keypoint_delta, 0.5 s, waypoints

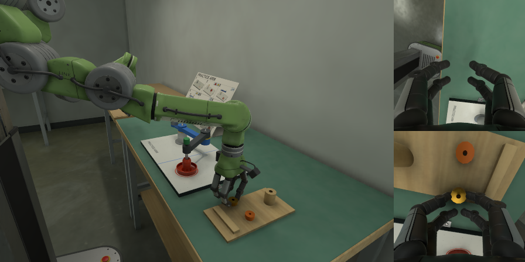R 103 437 553, 0 100 0, -74 0 -68, 23, tips 18 -20 146, 18 18 146, -18 10 142, -18 -11 143. L -331 361 1134, -1 100 0, 81 0 58, 36, tips 18 26 146, 18 -26 146, -18 -26 147, -18 26 147. Base. Camera 461, 1 38 93, 100 -2 0

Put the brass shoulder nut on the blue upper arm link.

R499481501489500489512499510t500511497i500484495m500494499r500507499 L500500500500500500500500500t500499500i500500500m500500500r500500500 B500500500
